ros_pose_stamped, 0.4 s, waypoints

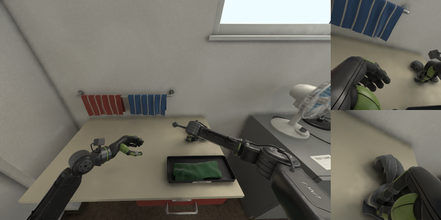R 609 -168 808, 4 -1 -100, 91 -40 4, 0, tips 15 39 125, 23 52 126, 2 48 126, -13 47 122, -27 49 109. L 443 121 932, 8 -86 -50, -100 -9 -1, 46, tips 15 -16 124, 21 -78 126, 4 -77 125, -13 -78 121, -27 -80 109. Base. Head 0 34. Camera 111 0 1379, 82 0 -57, 0 -100 0
right_pose: {position: {x: 0.6094, y: -0.1677, z: 0.8076}, orientation: {x: 0.838, y: 0.546, z: 0.014, w: 0.014}}
right_gripper: {position: 0.0000}
right_thumb: {thumb_x: 0.0151, thumb_y: 0.0385, thumb_z: 0.1253}
right_index: {index_x: 0.0229, index_y: 0.0525, index_z: 0.1262}
right_middle: {middle_x: 0.0020, middle_y: 0.0485, middle_z: 0.1259}
right_ring: {ring_x: -0.0127, ring_y: 0.0473, ring_z: 0.1219}
right_little: {little_x: -0.0272, little_y: 0.0488, little_z: 0.1087}
left_pose: {position: {x: 0.4433, y: 0.1205, z: 0.9322}, orientation: {x: 0.639, y: -0.585, z: 0.371, w: 0.334}}
left_gripper: {position: 0.0465}
left_thumb: {thumb_x: 0.0148, thumb_y: -0.0161, thumb_z: 0.1243}
left_index: {index_x: 0.0213, index_y: -0.0776, index_z: 0.1258}
left_middle: {middle_x: 0.0038, middle_y: -0.0775, middle_z: 0.1254}
left_ring: {ring_x: -0.0125, ring_y: -0.0782, ring_z: 0.1214}
left_little: {little_x: -0.0271, little_y: -0.0800, little_z: 0.1091}
base: {forward: 0.0000, left: 0.0000, turn_left: 0.000}
head: {pan: -0.002, tilt: 0.602}

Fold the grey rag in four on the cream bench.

right_pose: {position: {x: 0.6044, y: -0.1627, z: 0.8376}, orientation: {x: 0.838, y: 0.546, z: 0.014, w: 0.014}}
right_thumb: {thumb_x: 0.0187, thumb_y: 0.0708, thumb_z: 0.1096}
right_index: {index_x: 0.0198, index_y: 0.0342, index_z: 0.1180}
right_middle: {middle_x: 0.0048, middle_y: 0.0388, middle_z: 0.1204}
right_ring: {ring_x: -0.0127, ring_y: 0.0479, ring_z: 0.1218}
right_little: {little_x: -0.0271, little_y: 0.0489, little_z: 0.1087}
left_pose: {position: {x: 0.4433, y: 0.1201, z: 0.9322}, orientation: {x: 0.640, y: -0.585, z: 0.370, w: 0.333}}
left_gripper: {position: 0.0462}
left_thumb: {thumb_x: 0.0149, thumb_y: -0.0159, thumb_z: 0.1243}
left_index: {index_x: 0.0213, index_y: -0.0777, index_z: 0.1257}
left_ring: {ring_x: -0.0125, ring_y: -0.0783, ring_z: 0.1214}
left_little: {little_x: -0.0270, little_y: -0.0802, little_z: 0.1090}
base: {forward: 0.0000, left: -0.0001, turn_left: 0.000}
